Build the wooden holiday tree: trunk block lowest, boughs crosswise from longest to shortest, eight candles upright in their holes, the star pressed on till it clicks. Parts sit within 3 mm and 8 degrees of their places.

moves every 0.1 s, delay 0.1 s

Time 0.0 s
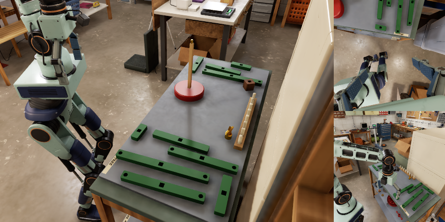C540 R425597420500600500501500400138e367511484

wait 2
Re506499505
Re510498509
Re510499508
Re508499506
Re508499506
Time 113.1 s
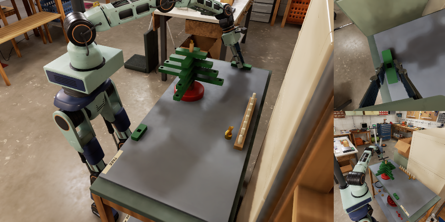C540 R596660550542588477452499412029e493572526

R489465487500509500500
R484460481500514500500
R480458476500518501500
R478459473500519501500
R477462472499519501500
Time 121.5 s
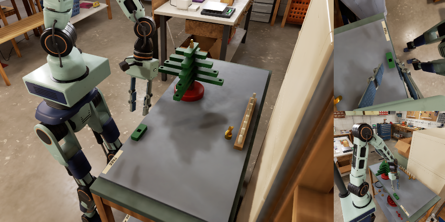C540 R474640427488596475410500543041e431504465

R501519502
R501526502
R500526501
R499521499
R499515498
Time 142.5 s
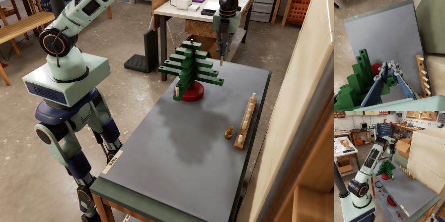C540 R556623503506599513592500461011e470531469

R470502545
R470504540
R474505534
R481507525
R489509514
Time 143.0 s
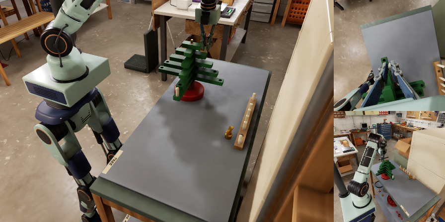C540 R541625525506599513592500461011e464525477

R495507507
R498504502
R500501501500499500500
R500500500
hold
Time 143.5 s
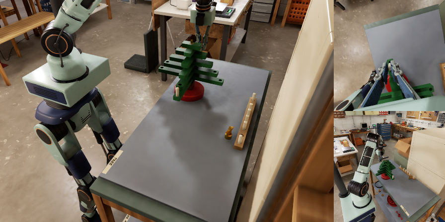C540 R539627528505599513592500461011e464526478

hold
R500505500
R500511500
R500516500
R500517500
R500515500
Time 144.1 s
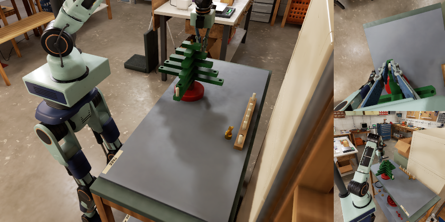C540 R539632528505599513592500462011e466528478

R500511500
R500509500
R500508500499500500511
hold
hold
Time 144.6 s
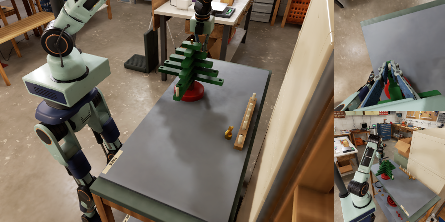C540 R539638528505599512592500462014e467529479

R500500500
hold
hold
R500491500
R502481498
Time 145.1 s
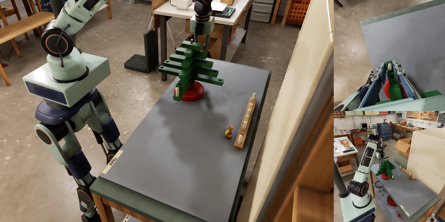C540 R539637528505599512592500462023e467529479

R509476490501503499500
R519478481502505499500
R528482472503507499500
R533488466503509499500
R535494463503510499500
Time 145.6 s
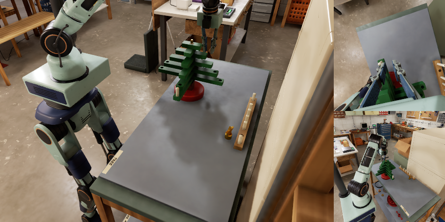C540 R550626517509598515588500452023e468528473

R535500461503511498500
R533507462503511498500
R532510461503511497500
R532513462503511497500
R531515462502511497500
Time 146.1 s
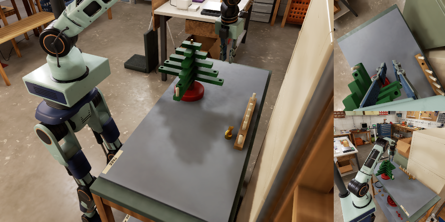C540 R568629496515597518576500435023e475537464

R531517463502510498500
R532518465502510497500
R532521466502509497500
R530522469502508497500
R525521474501507498500
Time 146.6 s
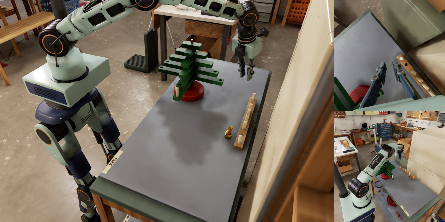C540 R585640477522596519564501423023e484553458

R520519481501506498500
R514516490500504498500
R508512495
R504506499
hold
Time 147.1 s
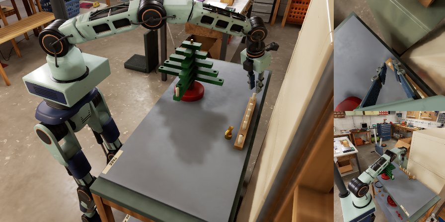C540 R592647471525595518559500419023e488564457

hold
R500500500
hold
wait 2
R500506500
R500512500500501500500
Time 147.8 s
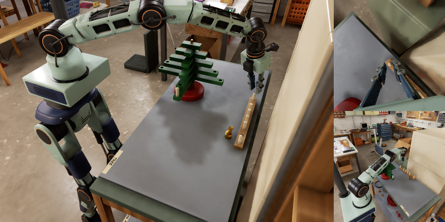C540 R592648471525595518559500419023e488564457

R500516500
R500515500
R500513500
R500510500
R500505500
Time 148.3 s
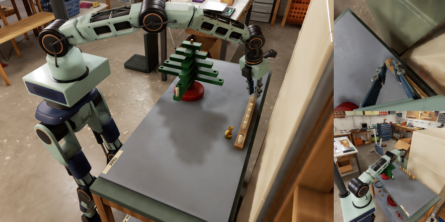C540 R592655471525595518558500419022e489567457

hold
hold
R501500500500500500486
hold
R500500500
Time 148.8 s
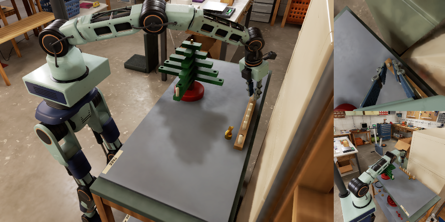C540 R592656471525595518558500419012e489568457

hold
hold
R500500500500500499496
R500495500
R500487500
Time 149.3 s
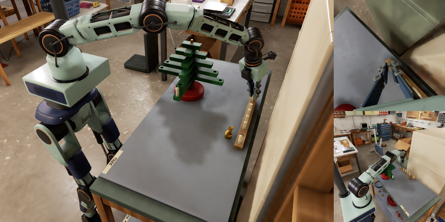C540 R592655471526595518558499419011e489566457

R494478499500499501500
R483472499500497501500
R471466497501495500500
R463464496501494500500
R458464496500493501500
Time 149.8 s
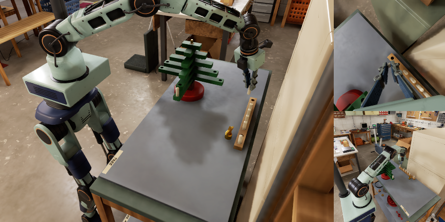C540 R581640470526595520563499422011e480546452

R455466496500491502500
R453469496500490502500
R452472494500490501500
R450474494500489501500
R449476494500488502500
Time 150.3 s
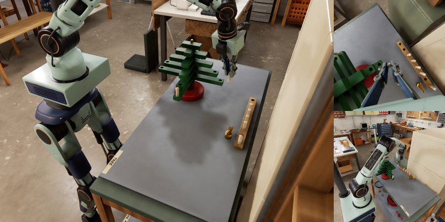C540 R556623467522595523576498434011e460523446

R448480494500487502500
R447483494501487502500
R446487493501488502500
R445492494500489501500
R449497495500490501500
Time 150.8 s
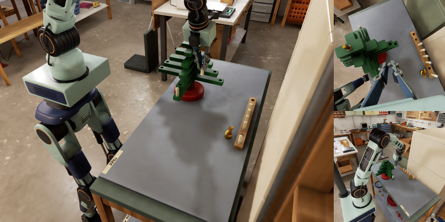C540 R527615463516595527588499452011e437509446

R455501496500492502500
R468505497500494502500
R481508498500496501500
R491508499
hold
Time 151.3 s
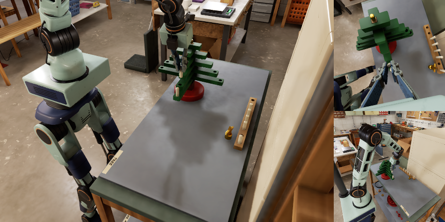C540 R511618462512595528592500461011e428505448

hold
R500500500500499500500
hold
hold
R500506501
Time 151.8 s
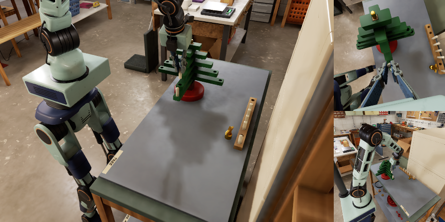C540 R511618462512595528592500462011e428505448

R500512501
R500516500
R500517500500500499500
R500515501
R500511500
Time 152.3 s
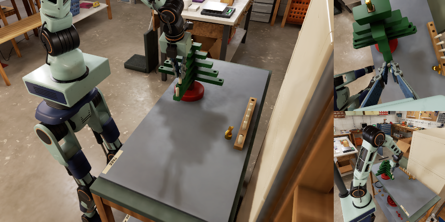C540 R511626462512595529592500462011e432507445

R500509500
R500508500500500500511
hold
R500501500
hold
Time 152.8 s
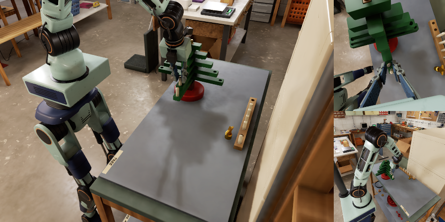C540 R511629462512595529592499462023e434508444

hold
hold
R500491500
R501482498
R509479490498500500500
R518481480498500501500
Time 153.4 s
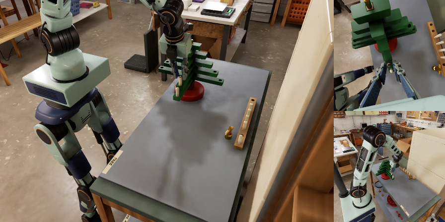C540 R513623460513595527592499462023e432507446

R527489471497500502500
R532498465497500502500
R534507464496501502500
R533513464496501502500e532522487
R533518466496501501500
